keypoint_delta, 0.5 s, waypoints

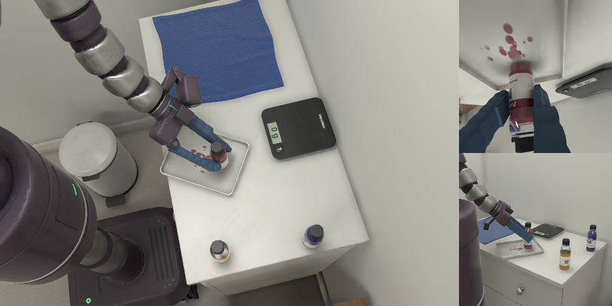R -82 979 388, 67 68 -30, 41 0 91, 39. Camera 1041, -6 93 36, 100 7 0

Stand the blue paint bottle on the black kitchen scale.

R501502501490501481508501524
